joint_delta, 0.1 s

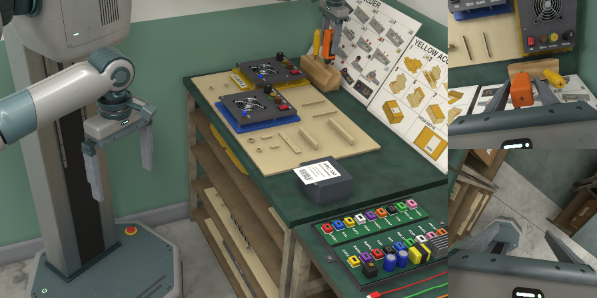R joints 66 49 -69 129 -100 102 -104, 467 -231 300, 0 0 -100, 0 -100 0, 128. L joints 63 52 107 38 -75 -80 -31, 292 929 162, 0 0 -100, -89 46 0, 64. Torso joints 841. Base. Camera 1230 -819 1027, -52 63 -57, 77 64 1

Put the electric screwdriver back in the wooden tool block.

L505499496505499497498500 B500500500
